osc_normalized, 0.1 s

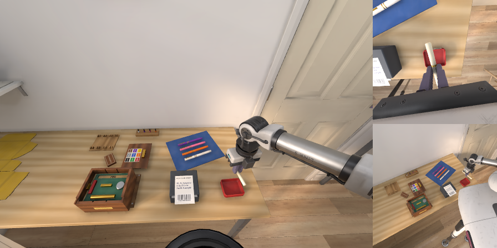R 611 -78 141, 1 -1 -100, 50 -87 1, 12. Base. Camera 250 25 655, 72 22 -65, 30 -96 0

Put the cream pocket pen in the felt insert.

[-0.028, 0.164, 0.000, -0.005, -0.003, 0.108, 0.83, 0.000, 0.000, 0.000]
